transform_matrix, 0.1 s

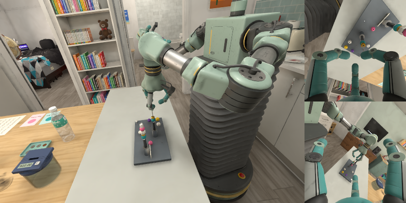R 397 -148 377, -10 99 -7, 98 11 13, 142, tips 0 -82 147, 71 41 147, -71 41 147. L 507 164 177, 2 -15 -99, 56 82 -11, 30, tips 0 23 132, 20 -11 133, -20 -12 132. Base. Camera 611 660 492, -16 -85 -51, -96 25 -11
right matrix: -0.140 0.985 -0.103 0.397 0.054 0.111 0.992 -0.148 0.989 0.133 -0.069 0.377; gripper: 0.142; thumb: 0.000 -0.082 0.147; index: 0.071 0.041 0.147; middle: -0.071 0.041 0.147
left matrix: -0.829 0.558 0.017 0.507 0.550 0.822 -0.150 0.164 -0.097 -0.115 -0.989 0.177; gripper: 0.030; thumb: 0.000 0.023 0.132; index: 0.020 -0.011 0.133; middle: -0.020 -0.012 0.132
base: 0.000 0.000 0.000

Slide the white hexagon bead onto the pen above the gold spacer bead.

right matrix: -0.141 0.985 -0.103 0.397 0.055 0.111 0.992 -0.148 0.988 0.135 -0.070 0.377
left matrix: -0.580 0.813 0.050 0.495 0.801 0.581 -0.147 0.155 -0.149 -0.046 -0.988 0.174
